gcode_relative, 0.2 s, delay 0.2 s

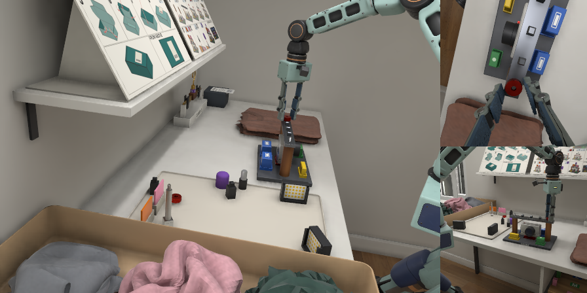R 573 -179 157, 0 0 -100, 50 87 0, 39. Base. Camera 81 995 530, 50 -78 -38, -82 -57 9

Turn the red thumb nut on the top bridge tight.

G4 P0
